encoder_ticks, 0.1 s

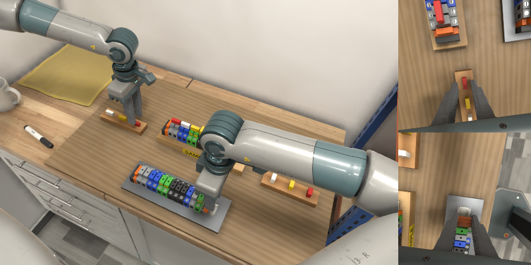R joints 92 39 -97 134 -93 85 1, 433 -149 90, 0 0 -100, -100 -6 0, 29. L joints 99 40 -109 110 -88 75 -17, 570 204 74, 0 1 -100, -100 -8 0, 28. Torso joints 731. Base. Camera 120 -258 748, 57 29 -77, 49 -87 4
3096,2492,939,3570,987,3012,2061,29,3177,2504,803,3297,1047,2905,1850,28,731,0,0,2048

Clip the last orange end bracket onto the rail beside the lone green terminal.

3083,2488,930,3568,967,3005,2065,0,3176,2504,802,3298,1046,2905,1851,28,733,0,0,2048
